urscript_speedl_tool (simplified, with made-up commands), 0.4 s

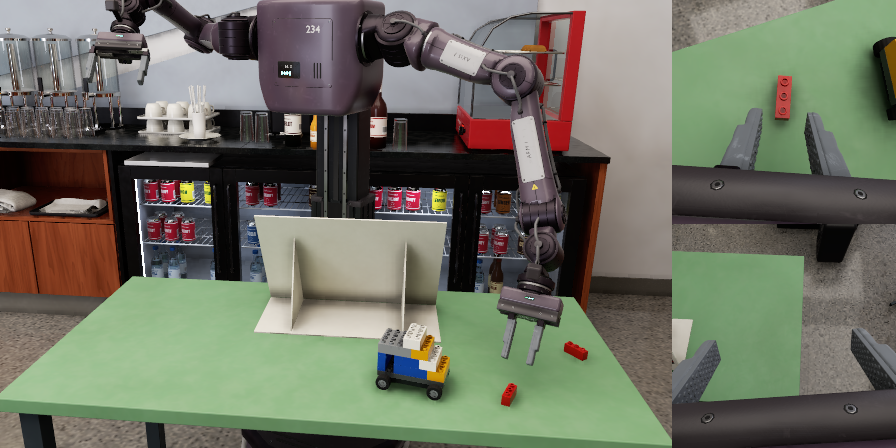R -529 87 1461, -1 75 -66, -100 -4 -2, 110. L 346 560 990, -30 82 -49, -85 0 52, 35. Base. Camera 633, 0 29 96, 100 -1 0

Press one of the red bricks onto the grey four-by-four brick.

right: speedl(in_tool([0.000, 0.000, 0.000, 0.00, 0.00, 0.00]), a=5)
right: rq_move(0)
left: speedl(in_tool([-0.002, -0.002, 0.014, 0.00, 0.00, 0.00]), a=5)
left: rq_move(173)
set_base([0.000, 0.000, 0.000])
